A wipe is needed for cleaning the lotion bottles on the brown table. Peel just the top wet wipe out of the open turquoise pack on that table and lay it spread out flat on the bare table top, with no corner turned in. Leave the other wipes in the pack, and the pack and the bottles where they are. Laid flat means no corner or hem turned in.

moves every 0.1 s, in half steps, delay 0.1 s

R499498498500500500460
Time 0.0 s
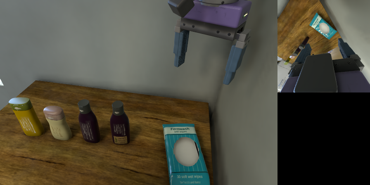C537 R531545338501600500577500436094e502437312

R497510497500496500460
R497532495500488502460
R499558494500478502460
R500584492500468500460
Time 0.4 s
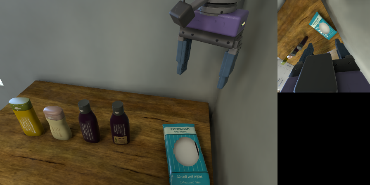C537 R531550338500600500580500441071e503439313

R500598492500462500461
R499600494500462500500
R499600496502462499500
R497600495502462499500
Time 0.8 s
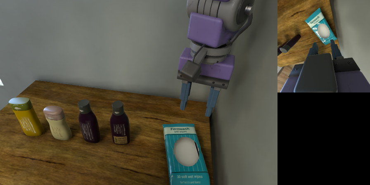C537 R532572336499600499594501465040e510455316

R497602495502462499500
R500600498502462499500
R497584497500468498500
R499556498501476496500
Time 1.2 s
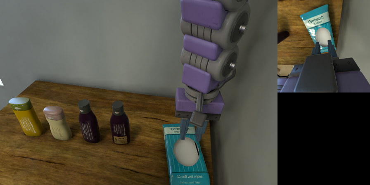C537 R531595336499600499600501492027e515475319

R498530500503486497500
R500508500
hold
R500496500500500500500
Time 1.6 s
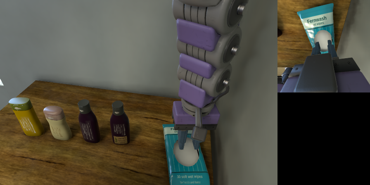C537 R531601336500600500600500500027e515482320

hold
hold
R500500498
R502504499
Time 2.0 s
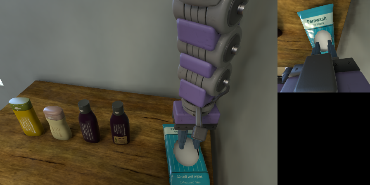C537 R531601336500600500600500501027e515482321

R502508500
R502508500
R502508500
R500508500
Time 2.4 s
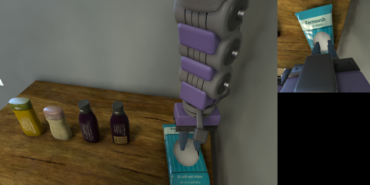C537 R532603336500600500600500500027e516484321

R498510500
R499510498
R499508498
R499508498
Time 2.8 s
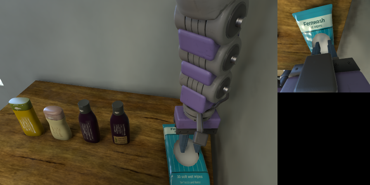C537 R533605337500600500600500500027e516487321

R498508500
R498508500
R498508500
R498508500
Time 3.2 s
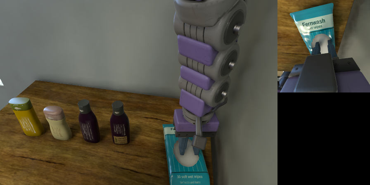C537 R532608336500600500600500501027e516489322

R500508500
R498496500
R498494500
hold
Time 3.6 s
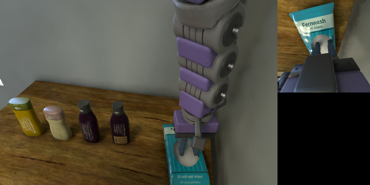C537 R532608337500600500600500501027e516490322

hold
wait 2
R500500498500500500472
R500502498
R498502500
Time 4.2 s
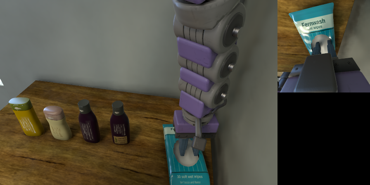C537 R533609336500600500600500501021e516490322

R496502499
hold
hold
hold
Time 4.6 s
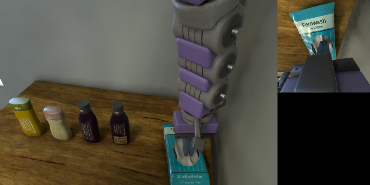C537 R532609337500600500600500501002e516490322

R496496499
R492488498
R486478497
R481470495
R474460496
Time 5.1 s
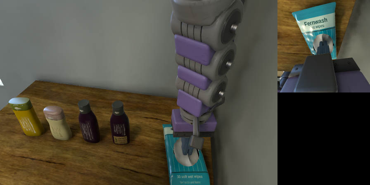C537 R531607336500600500600500501002e515488322

R470454497
R464450496
R460448497
R457446498
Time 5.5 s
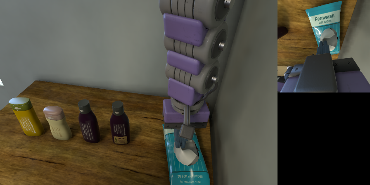C537 R525598336501600500600499500002e511478321

R457444500
R459446501
R459448501
R465452500
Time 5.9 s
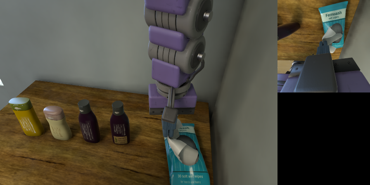C537 R516586335501600500600499500002e504466322

R475462500
R487478501
R494492501
hold
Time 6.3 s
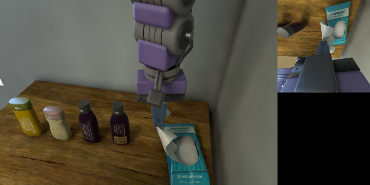C537 R510579336500600500600500500002e499459321

R499498498
hold
hold
R499496498
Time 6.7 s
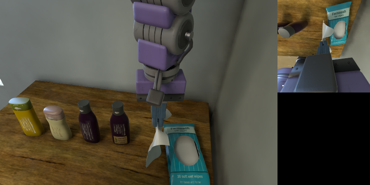C537 R510579336500600500600500500002e499459321

R499494496
hold
R499498498
hold
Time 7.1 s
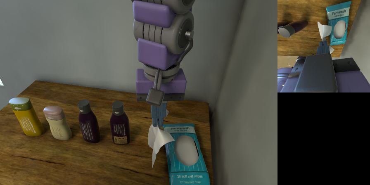C537 R510578335500600500600500501002e499458321

hold
hold
hold
hold
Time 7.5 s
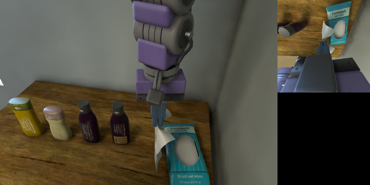C537 R510579335500600500600500501002e499458321

hold
hold
hold
hold
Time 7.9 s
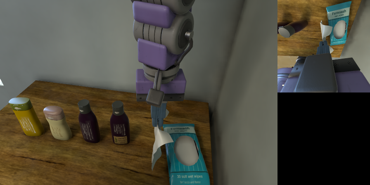C537 R510579335500600500600500501002e499458321

hold
hold
hold
hold
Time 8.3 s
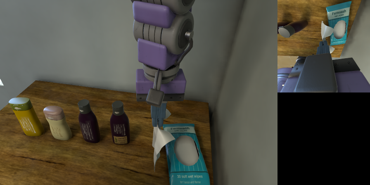C537 R510579335500600500600500501002e499458321

hold
hold
hold
hold
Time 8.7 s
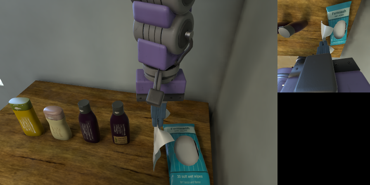C537 R510579335500600500600500501002e499459321

R504494519500502498500
R507490543499504498500
R508486570499506498500
R510484591501508496500
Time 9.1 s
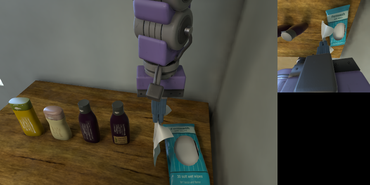C537 R511578340500600499600500499002e498459324

R498488596501508496500
R490492596501508496500
R476496593501510496500
R463500588503510497500
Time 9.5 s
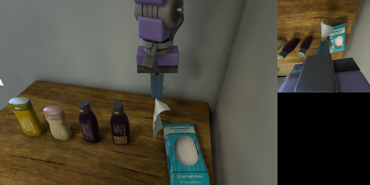C537 R510576360503600498600497493002e491461337

R450502583503508497500
R438508574500508498500
R430510564500508498500
R422514554500508498500
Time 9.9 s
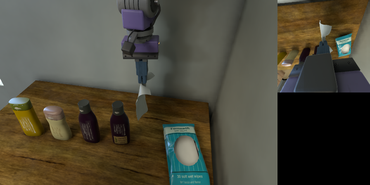C537 R500577379505600498599495486002e480465350

R416518544503508497500
R420522537503510497500
R440528521500508498500
R470534505500504498500
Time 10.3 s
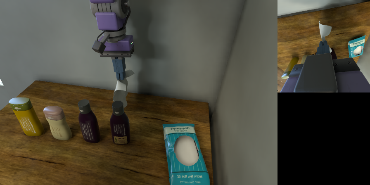C537 R482581390507600498598493480002e465470358

R510532494499502494500
R540526489499502487500
R553524486498500483500
R553526484496500481500
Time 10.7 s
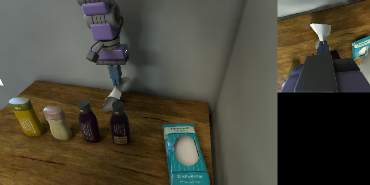C537 R482589390512599497597488477002e463477360

R554528482496500481500
R554530482496500481500
R553528484496500481500
R550526487496500481500
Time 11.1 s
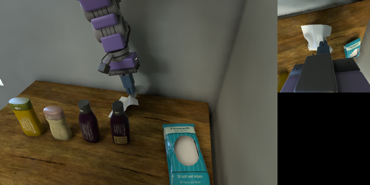C537 R494596387525597494594474478002e466485360

R544528488496498483500
R538530488497498485500
R533528489499500487500
R531526491500500490500
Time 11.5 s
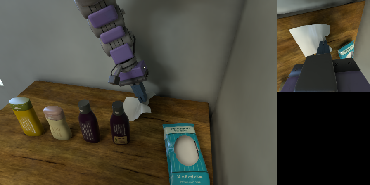C537 R503603385537592491590462479002e468495359

R525526491
R520522492
R516518493500500500500
R512516494501500504500
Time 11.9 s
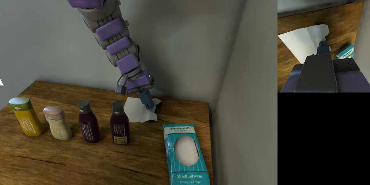C537 R509609384541591490588458479002e472502358

R501512496503500515500
R495508497507500524500
R494506499509500531500
R492504498508500535500
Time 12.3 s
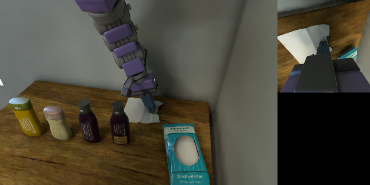C537 R510612384532594492592467478002e478503357

R492500498508500535500
R492498498509500533500
R494498499508500528500
R498500501507500524500
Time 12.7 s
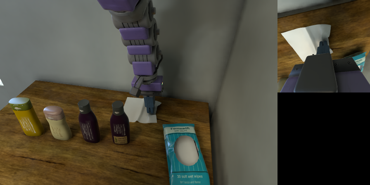C537 R508613384508600498597491478002e489502352

R498498500505500515500
hold
hold
hold
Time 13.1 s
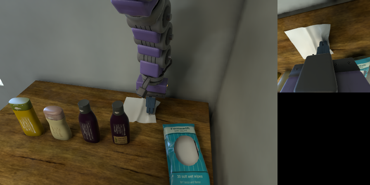C537 R508613384497600501597503478002e495504349

R500498500
R500502498
R500506498
R500498498
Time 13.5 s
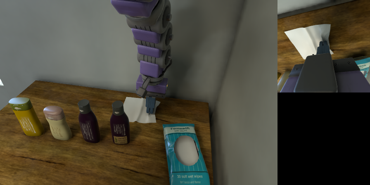C537 R508613384497600501597503478002e495504349

hold
hold
hold
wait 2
R490498500500500500519
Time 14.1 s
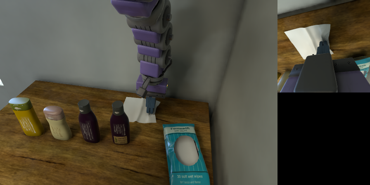C537 R508613384497600501597503478002e495504349

R481498502500500500537
R479498503
R479498503500500500540
R481500502
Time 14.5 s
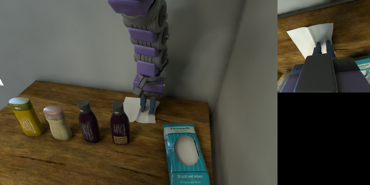C537 R505613385497600501597503478025e493503350

R481500502500500498538
R481500502499500496500
R481500504497500493536
R483498504
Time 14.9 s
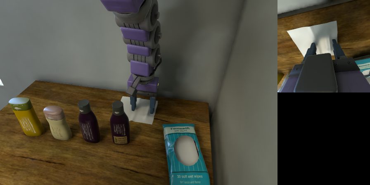C537 R501613385499600500597501477061e489502352

R483496502500500498524
R490488500500500500500
R497470497500500502500
R502434499
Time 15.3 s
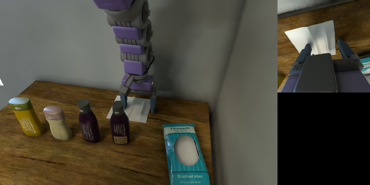C537 R498613386501600500597499478094e485501353

R502402500
R500388502
R501394504500500502500
R501434502
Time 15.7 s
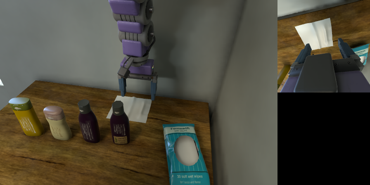C537 R498595387501600500597499477094e483485352

R500476500
hold
hold
hold
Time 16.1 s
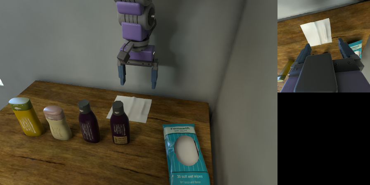C537 R498587387500600500597500477094e482478352

hold
hold
hold
hold
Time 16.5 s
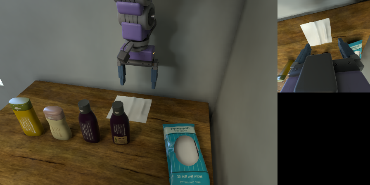C537 R498587387500600500597500477094e482478352

hold
hold
hold
